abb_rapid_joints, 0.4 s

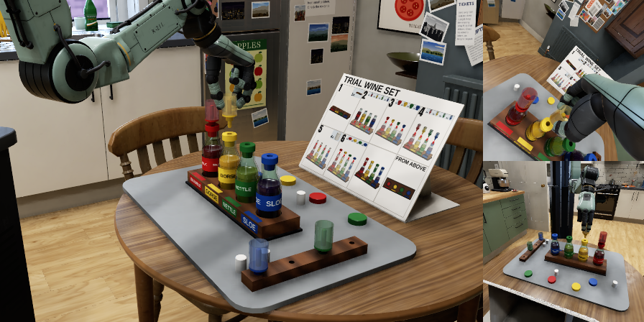R joints 20 10 101 -13 -77 20, 600 -215 263, -1 0 -100, 76 -65 -1, 26, tips 20 33 148, 30 78 150, 7 78 150, -14 52 67. Torso joints 833. Base. Camera -602 -532 576, 91 22 -35, 23 -97 0
MoveAbsJ [19.8,10.2,101.3,-12.8,-77.0,19.5], vmax, fine, tool0;
g_MoveTo 25.9;
Set_thumb [19.9,33.0,148.1];
Set_index [30.2,78.0,150.1];
Set_middle [6.7,77.9,149.7];
Set_ring [-13.8,52.0,67.1];
Set_torso [833.5];
Set_base [0.0,0.0,0.0];

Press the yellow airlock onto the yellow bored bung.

MoveAbsJ [19.9,9.9,100.8,-12.5,-75.9,19.6], vmax, fine, tool0;
g_MoveTo 11.0;
Set_thumb [22.9,70.0,133.1];
Set_index [27.5,57.6,143.0];
Set_middle [6.7,59.3,141.8];
Set_ring [-13.8,52.1,67.1];
Set_base [0.4,0.0,0.0];
